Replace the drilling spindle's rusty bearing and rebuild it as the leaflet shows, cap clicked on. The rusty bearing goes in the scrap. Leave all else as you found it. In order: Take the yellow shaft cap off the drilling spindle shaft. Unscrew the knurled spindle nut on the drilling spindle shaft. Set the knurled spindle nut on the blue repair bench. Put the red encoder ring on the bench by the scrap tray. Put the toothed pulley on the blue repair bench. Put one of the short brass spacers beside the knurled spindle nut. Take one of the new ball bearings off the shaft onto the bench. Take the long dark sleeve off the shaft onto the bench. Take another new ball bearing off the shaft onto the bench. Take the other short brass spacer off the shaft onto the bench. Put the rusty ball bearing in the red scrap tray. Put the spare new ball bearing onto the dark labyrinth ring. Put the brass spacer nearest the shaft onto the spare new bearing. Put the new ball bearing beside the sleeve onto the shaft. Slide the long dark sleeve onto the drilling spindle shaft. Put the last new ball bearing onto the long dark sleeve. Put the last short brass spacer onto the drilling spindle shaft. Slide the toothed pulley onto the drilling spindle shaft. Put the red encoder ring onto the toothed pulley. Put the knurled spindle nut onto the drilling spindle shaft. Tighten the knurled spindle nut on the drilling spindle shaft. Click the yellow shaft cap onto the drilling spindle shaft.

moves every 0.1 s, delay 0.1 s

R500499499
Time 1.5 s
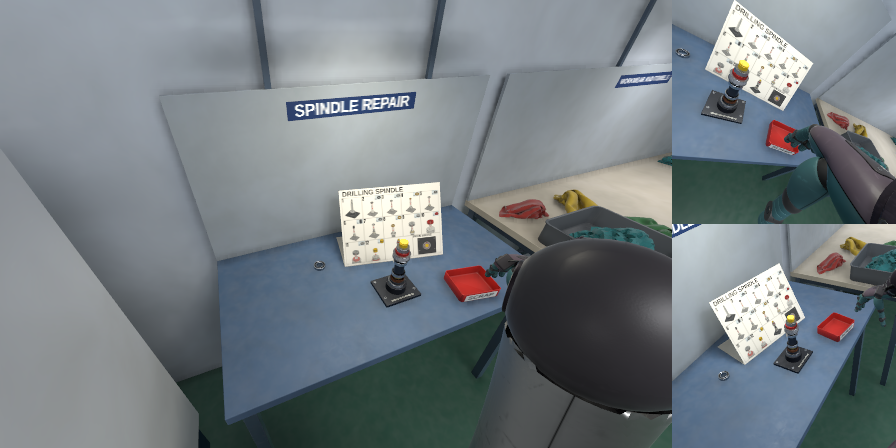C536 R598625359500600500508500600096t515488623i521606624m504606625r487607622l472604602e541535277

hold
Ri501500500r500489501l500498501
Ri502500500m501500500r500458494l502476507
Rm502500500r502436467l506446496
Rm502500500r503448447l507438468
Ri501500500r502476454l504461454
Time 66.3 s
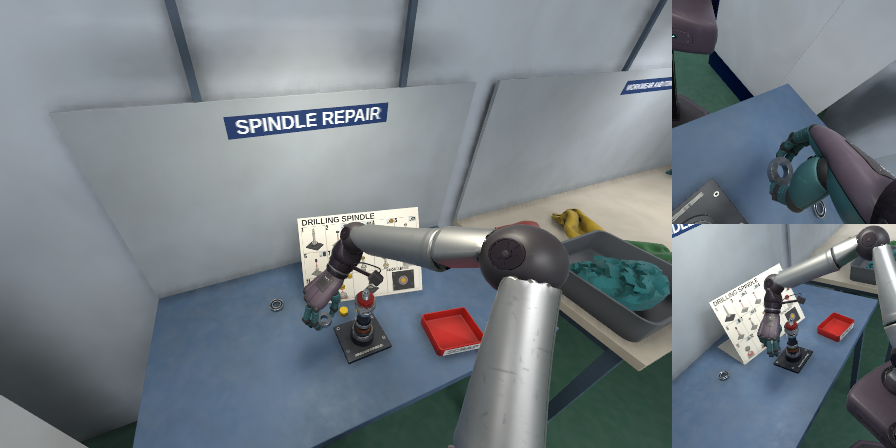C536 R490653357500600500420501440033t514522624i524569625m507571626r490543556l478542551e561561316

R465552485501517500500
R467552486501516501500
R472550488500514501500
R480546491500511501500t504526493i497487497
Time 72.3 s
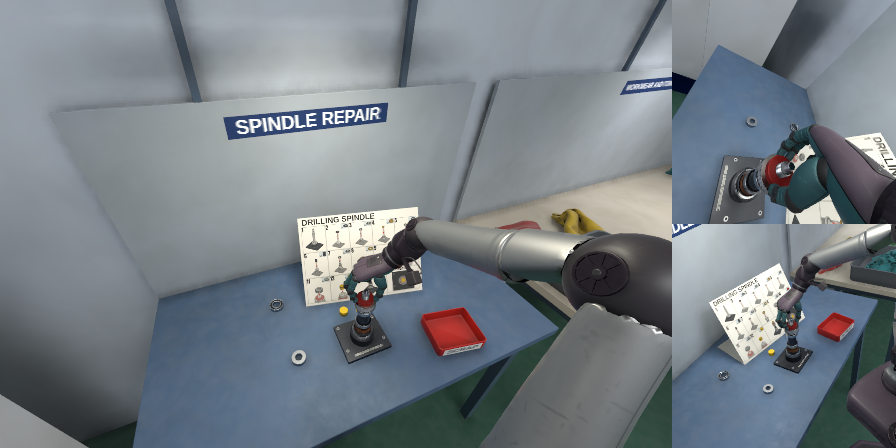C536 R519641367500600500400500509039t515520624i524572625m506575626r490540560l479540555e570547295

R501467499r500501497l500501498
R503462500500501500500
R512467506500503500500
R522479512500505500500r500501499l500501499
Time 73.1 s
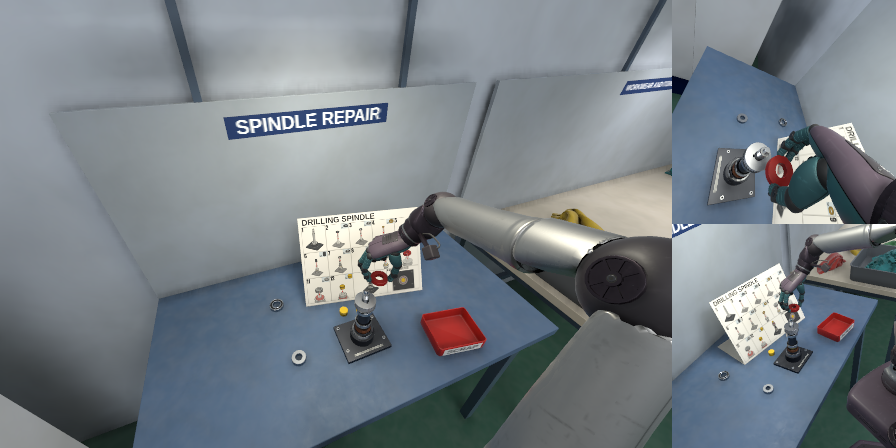C536 R530628374500600500402500517038t515520624i524572625m507573625r490542556l478542551e570546291

R538543522500508500500
R536547521500508499500
R533549519501507499500
R533550519501507500500
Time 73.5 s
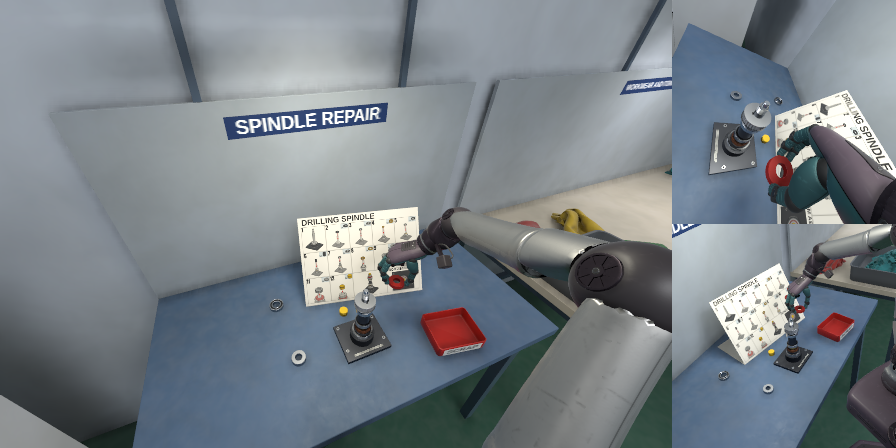C536 R544643383500600499404500528038t515520624i524572625m506573626r490543556l478542551e578554299

R533550518501507500500
R533550519501507500500
R532550518500507499500
R530550518500507500500
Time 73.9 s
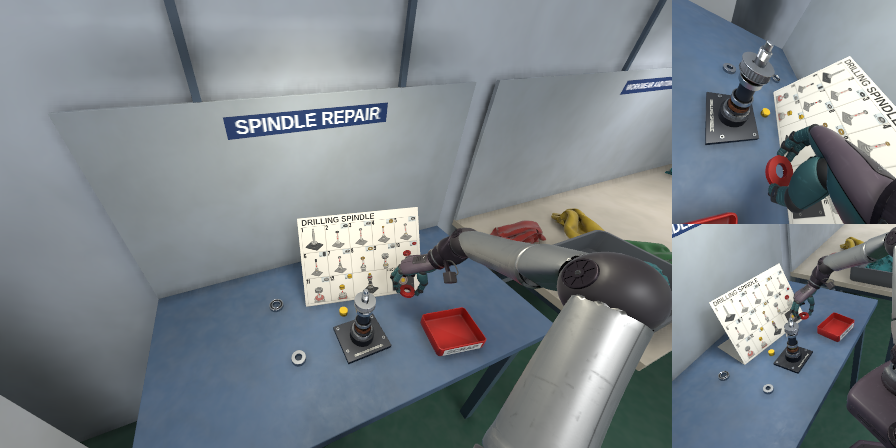C536 R556661390500600500407500536038t515520624i524572625m506573626r490543556l478542551e585565307

R526548515501506500500
R520544511501504500500
R512535506501503499500
R505526502
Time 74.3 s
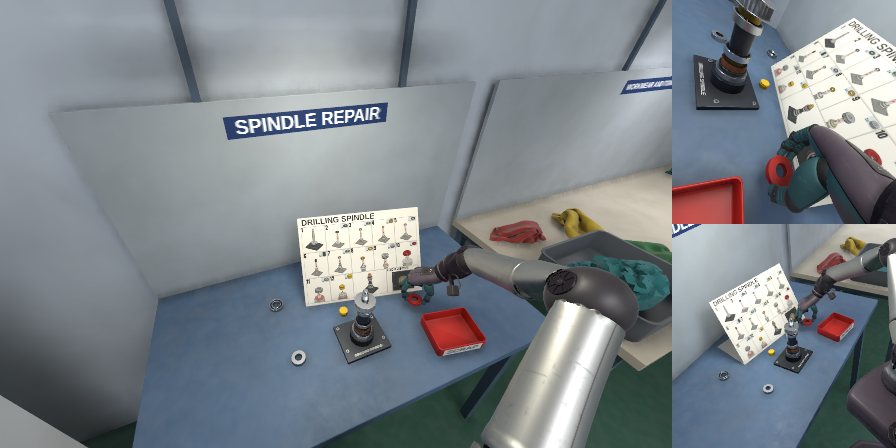C536 R565679396500600499410500543038t515520624i524572625m506573626r490543556l478542551e590579314

R501514500
hold
hold
hold
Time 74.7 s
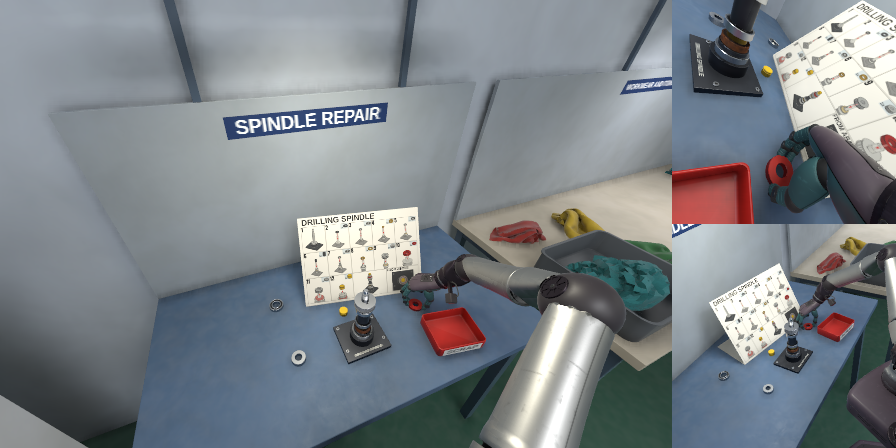C536 R567686397500600500410500544038t515520624i524572625m506573625r490543556l478542551e592583316

R500500499500499500500t500509499i499496500m500496499
Rt500501500i500499500m500499500
Rt500498500i500502500m500502500
R499499499t500496500i500504500m500504500
R498490499500499500500t500491500i500511500m500511500r500499502l500499501
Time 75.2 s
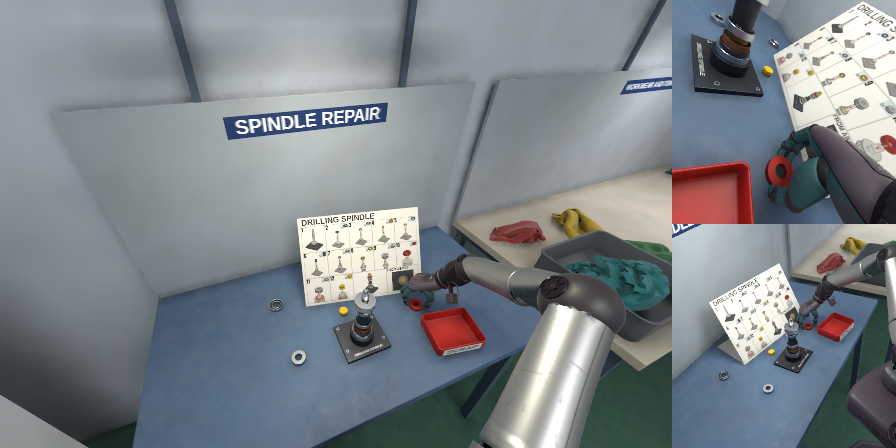C536 R567686397500600500410500543040t515518625i524573625m506574625r490543556l478542551e592583316

R494479499t500484500i500516500m500518500r500496504l501498505
R482468500500497500500t500489500i500512500m500513500r500499505l500499503
R469463499500494500500t500495500m500505500r500499503l501499505
R458461498500491500500i500501500r499501505l500499504
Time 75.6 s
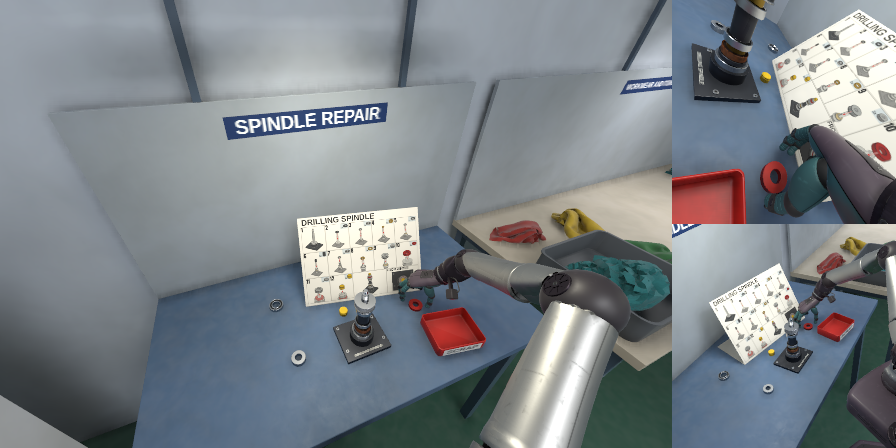C536 R565680396500600500409500542069t515505625i524588625m506590626r490541559l478540555e590580315

R452461495500490500500
R450461492500490500500l500499502
R451461488500490500500r500500502l501500501
R452462483499490500500l501500501e476474493
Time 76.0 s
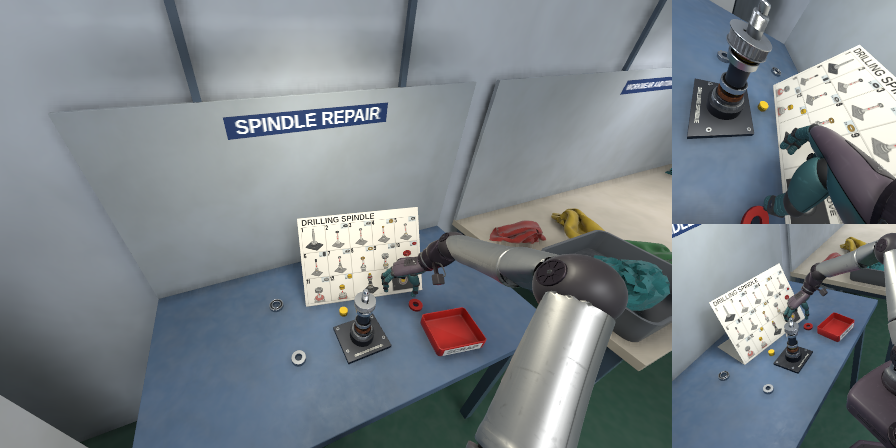C536 R549666395500600500405500531069t515505625i524589625m506589626r490541564l478539559e583571314

R453462479499489500500
R456462475500489500500r500499501
R458463471500489500500
R463467466500491501500
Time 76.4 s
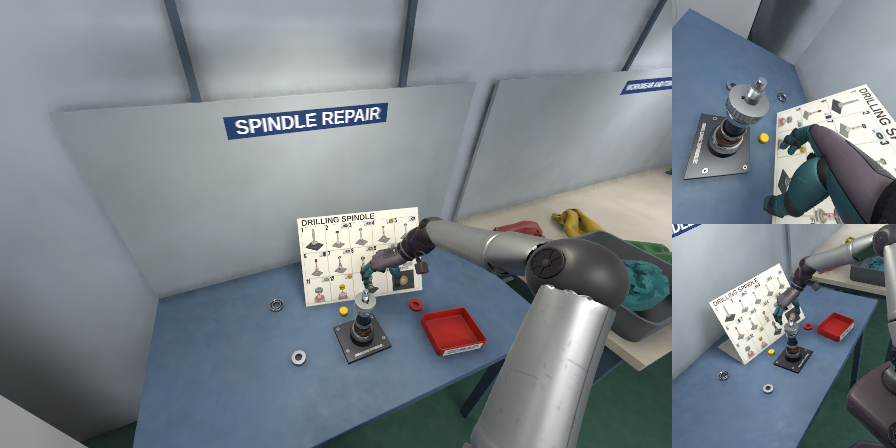C536 R532653389501600500402501518069t515505625i524589625m506589626r490541565l479539560e575561310

R469474462500492501500
R480485459
R490495460
R497504468
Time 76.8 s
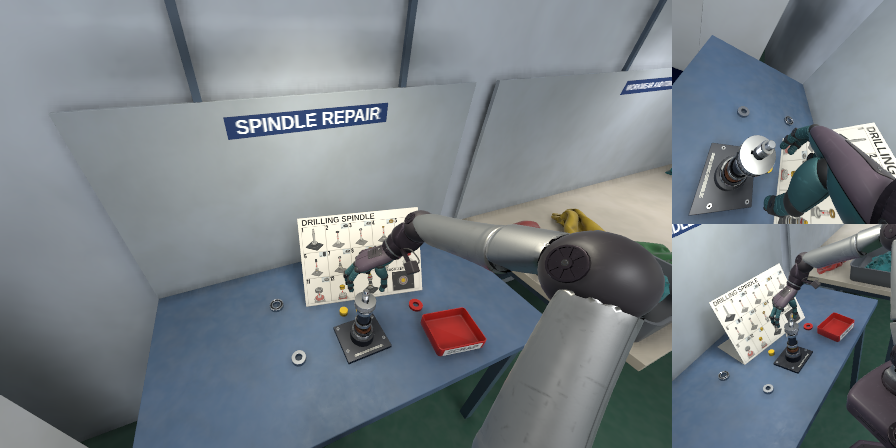C536 R520643376500600501400500508069t515505625i524589625m506589626r490540566l479539560e571552302

R499509479499500500500
R499508489
hold
hold
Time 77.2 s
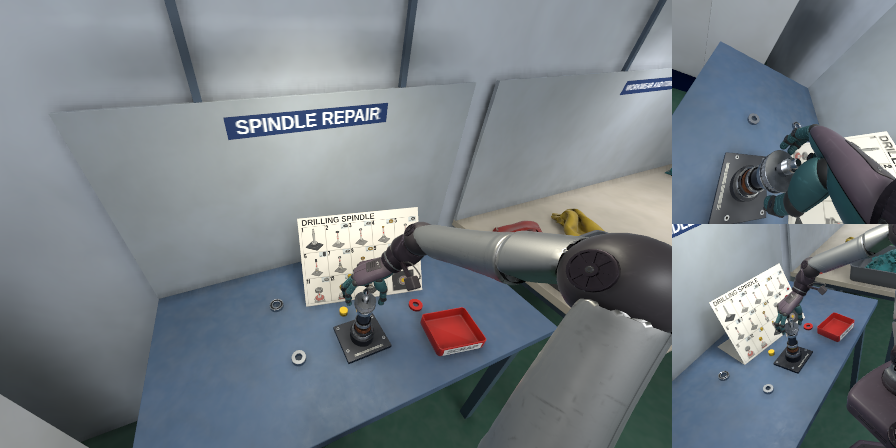C536 R519645368500600500400500508069t515505625i524589625m506589626r490540566l479539560e571549297

R501499499
hold
Rt500503500i500495500m501495500
R501499500500499500500
Rm500495500
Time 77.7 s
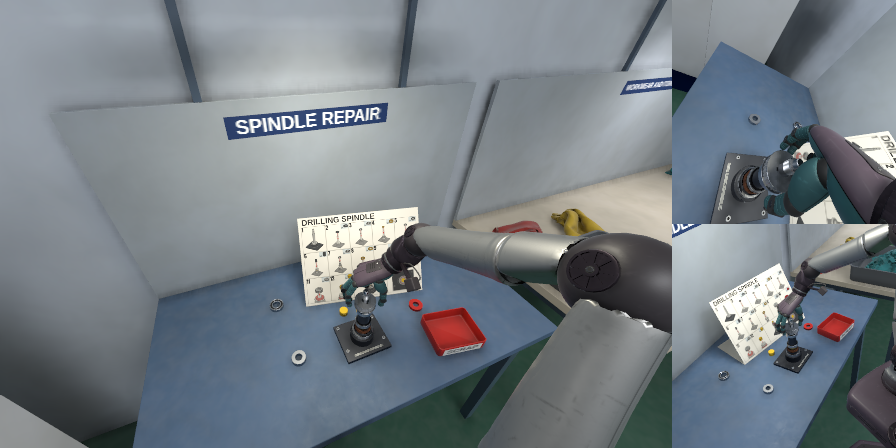C536 R519645367500600500400500508066t515506625i524586625m506587626r490540566l479539560e571549297

R501499500501499500500t500503500i500495500m500495500
Rt500503500i500495500m500495500
Rt500503500i500495500m500495500
Rt500503500i500495500m500494500
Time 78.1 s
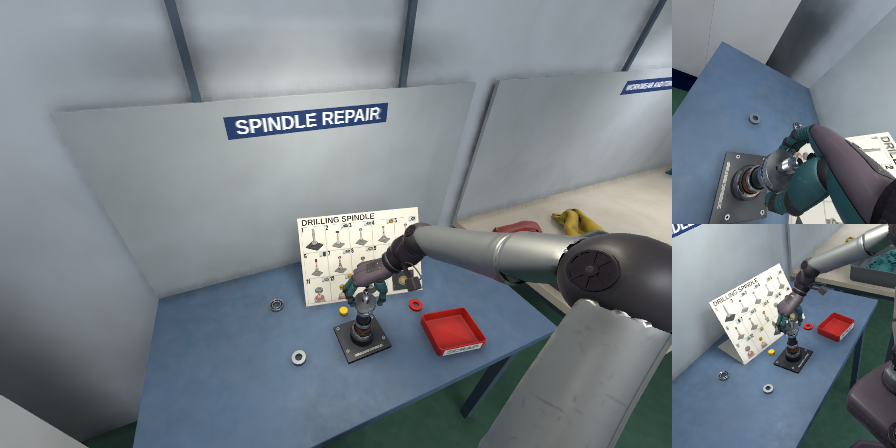C536 R519645368500600500400500507057t515509625i524581626m506581626r490540566l479539560e571549297

Rt500504500i500501500m500499500
Ri500501500
Rt500504500
Rt500504500i500496500m500495499
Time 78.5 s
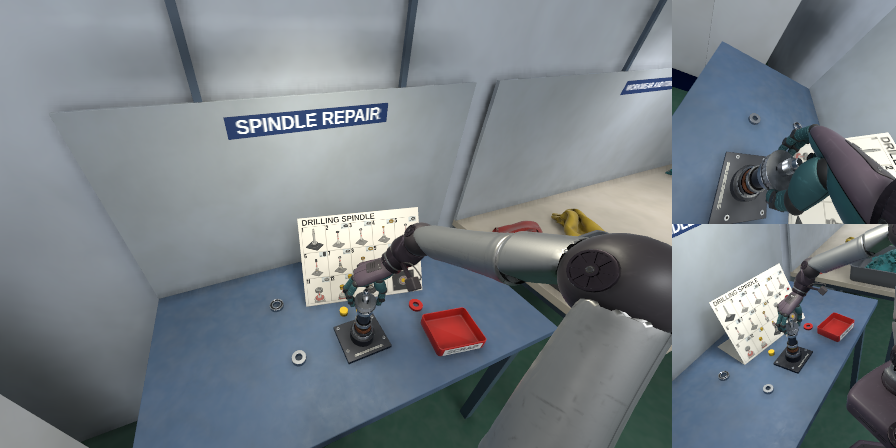C536 R519645368500600500400500507053t515512625i524581626m506580626r490540566l479539560e571549297

Rt501513498i499490499m500489497r500500498l500500498
Rt501523496i499486498m499484496r500500497
Rt502525495i499486498l501500497
Rt501526495i499486498m499484496r500500497
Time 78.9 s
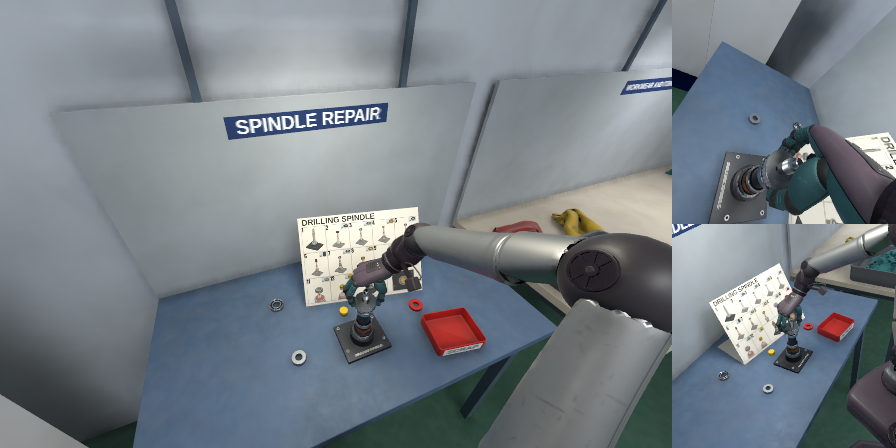C536 R519645368500600500400500507049t515514625i524578625m506578625r490540564l479539558e571549297

Rm500484496r500500497l501501497
R501498499
R501490499r500500497l500500498
R501479499r500501497l500500498
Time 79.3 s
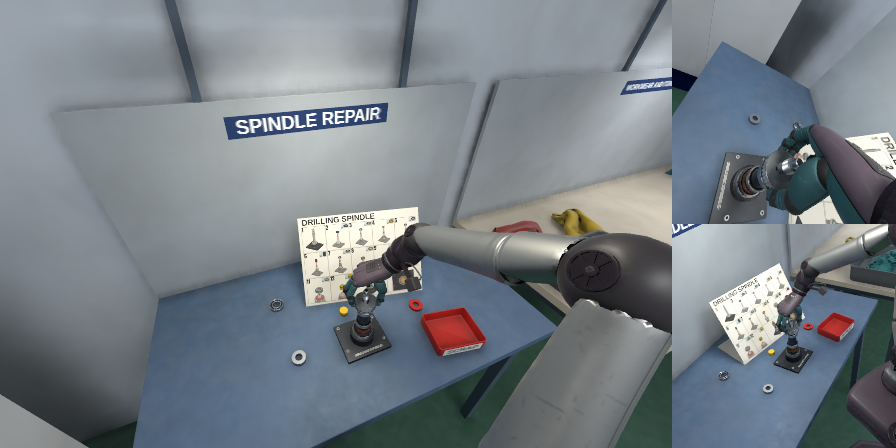C536 R519645367500600500400500507049t515514625i524578625m506578625r490540561l479540555e571549297

R501466499
R500458499r500501497l500501498
R497459499499499500500
R491466501499498500500
